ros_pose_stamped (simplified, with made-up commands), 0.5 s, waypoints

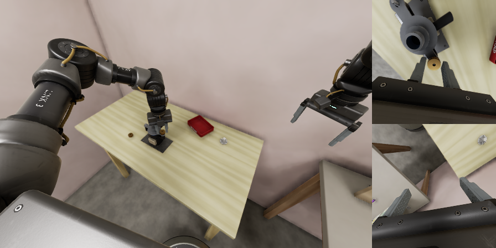R 558 -282 331, 0 0 -100, 64 77 0, 110. L 565 294 127, 0 0 -100, 54 -84 0, 35. Base. Camera 128 25 675, 68 21 -71, 30 -95 0
right_pose: {position: {x: 0.5581, y: -0.2816, z: 0.3305}, orientation: {x: 0.343, y: 0.939, z: 0.000, w: 0.001}}
right_gripper: {position: 0.1100}
left_pose: {position: {x: 0.5652, y: 0.2943, z: 0.1268}, orientation: {x: -0.960, y: -0.279, z: 0.000, w: 0.000}}
left_gripper: {position: 0.0351}
base: {forward: 0.0000, left: 0.0000, turn_left: 0.000}

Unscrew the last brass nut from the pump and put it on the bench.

right_pose: {position: {x: 0.5581, y: -0.2818, z: 0.3307}, orientation: {x: 0.343, y: 0.939, z: 0.000, w: 0.001}}
left_pose: {position: {x: 0.5652, y: 0.2943, z: 0.1270}, orientation: {x: -1.000, y: 0.001, z: 0.000, w: 0.001}}
left_gripper: {position: 0.0209}
base: {forward: 0.0001, left: 0.0000, turn_left: 0.000}
